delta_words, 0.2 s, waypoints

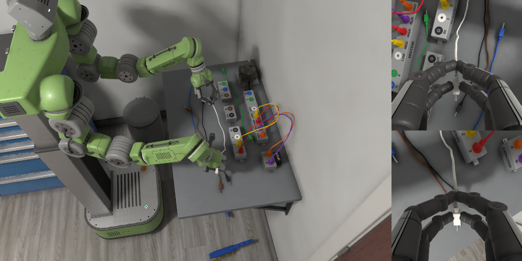R 22 1144 616, 31 92 24, 93 -23 -29, 0, tips 18 -6 144, 18 4 143, -18 11 146, -18 -11 146. L -1 1102 908, 27 91 -32, -92 15 -36, 0, tips 18 4 147, 18 -6 147, -18 -12 145, -18 10 145. Base. Camera 1246, -5 82 56, 100 6 0

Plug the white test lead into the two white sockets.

R right 12 up 12 away 13 tipaway 5 cw 7 tipright 5t500517491i500477486m500468482r500533481 L right 26 up 24 near 2 tipnear 7 ccw 5 tipright 4t500475485i500534478m500530483r500470482 B500500500
